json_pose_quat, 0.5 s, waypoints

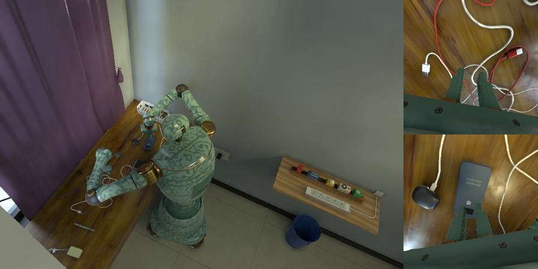R 445 -57 352, 0 -1 -100, -58 -81 0, 16. L 416 325 326, 1 0 -100, -93 36 -1, 24. Base. Camera -570 743 2120, 35 -50 -80, -71 -69 12
{"right": {"position": [0.445, -0.057, 0.352], "rotation": [0.004, 0.952, -0.306, 0.003], "gripper": 0.016}, "left": {"position": [0.416, 0.325, 0.326], "rotation": [0.002, -0.564, 0.826, -0.004], "gripper": 0.024}, "base": [0.000, 0.000, 0.000]}

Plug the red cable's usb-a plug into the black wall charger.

{"left": {"position": [0.356, 0.321, 0.313], "rotation": [0.003, -0.264, 0.964, -0.004]}}
